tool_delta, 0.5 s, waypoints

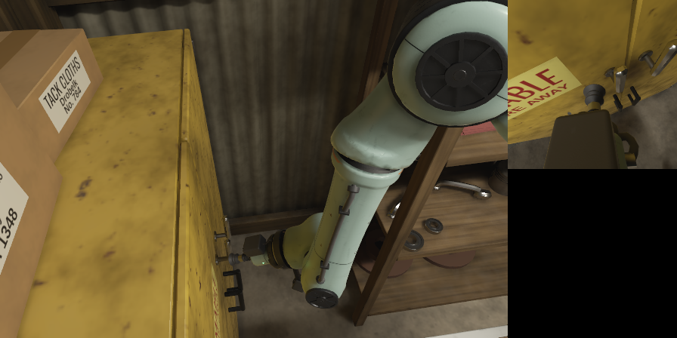R -70 613 339, -86 50 12, 14 0 99, 40. Camera 1467, -3 72 69, 100 4 0

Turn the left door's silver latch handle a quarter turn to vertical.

R463519416
